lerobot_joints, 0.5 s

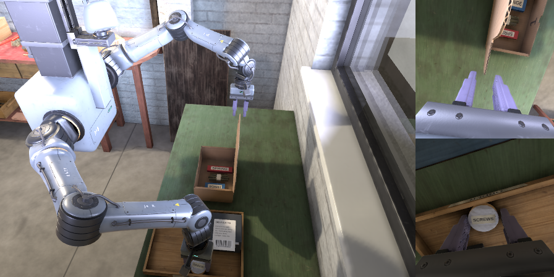R joints 104 53 -126 92 -65 7 42, 498 -389 24, 0 0 -100, -100 8 0, 59. L joints 119 21 -124 70 -73 40 -132, 601 186 235, -3 -14 -99, -100 -1 3, 33. Torso joints 559. Base. Camera 586 -842 1000, -9 74 -67, 99 11 0
{"right_j1.pos": 103.6, "right_j2.pos": 52.8, "right_j3.pos": -126.0, "right_j4.pos": 91.8, "right_j5.pos": -65.0, "right_j6.pos": 7.3, "right_j7.pos": 42.4, "right_grip.pos": 63, "left_j1.pos": 119.3, "left_j2.pos": 21.0, "left_j3.pos": -123.9, "left_j4.pos": 69.9, "left_j5.pos": -72.6, "left_j6.pos": 39.9, "left_j7.pos": -131.8, "left_grip.pos": 35, "t1.pos": 558.7, "forward.pos": 0.0, "left.pos": 0.0, "turn_left.pos": 0.0}

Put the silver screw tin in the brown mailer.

{"right_j1.pos": 103.3, "right_j2.pos": 53.1, "right_j3.pos": -126.0, "right_j4.pos": 92.1, "right_j5.pos": -64.5, "right_j6.pos": 6.7, "right_j7.pos": 42.5, "right_grip.pos": 52, "left_j1.pos": 119.3, "left_j2.pos": 21.0, "left_j3.pos": -123.9, "left_j4.pos": 69.9, "left_j5.pos": -72.6, "left_j6.pos": 39.9, "left_j7.pos": -131.8, "left_grip.pos": 35, "t1.pos": 558.7, "forward.pos": 0.0, "left.pos": 0.0, "turn_left.pos": 0.0}
